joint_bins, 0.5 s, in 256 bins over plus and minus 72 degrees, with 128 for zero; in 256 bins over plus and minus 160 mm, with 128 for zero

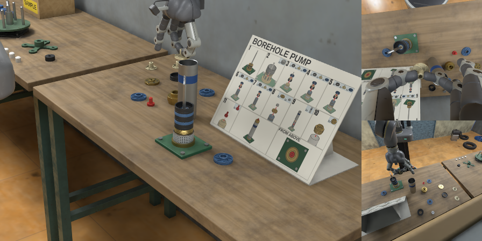R joints 3 33 8 93 -22 63 -105, 644 28 247, 0 0 -100, -8 100 0, 10, tips 0 -20 157, 30 95 177, 0 13 159, -30 96 176. Torso joints 794. Base. Camera -6 -1420 806, 37 82 -44, 92 -40 2

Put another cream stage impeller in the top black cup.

140 122 124 137 133 124 128 0 128 128 128 128 128 128 128 128 128 128 128 128 128 128 128 128
